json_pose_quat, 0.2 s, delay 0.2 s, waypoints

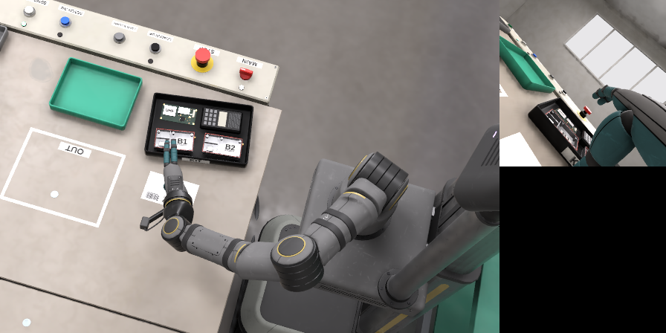R 508 6 73, 18 -51 -84, 29 -79 55, 81, tips 13 -31 89, 18 110 89, 3 111 91. Camera 303 668 1708, 1 -41 -91, -96 -26 10
{"arm": {"position": [0.508, 0.006, 0.073], "rotation": [0.281, 0.944, 0.167, 0.048], "gripper": 0.081, "thumb": [0.013, -0.031, 0.089], "index": [0.018, 0.110, 0.089], "middle": [0.003, 0.111, 0.091]}}

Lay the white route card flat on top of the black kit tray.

{"arm": {"position": [0.519, -0.026, 0.053]}}
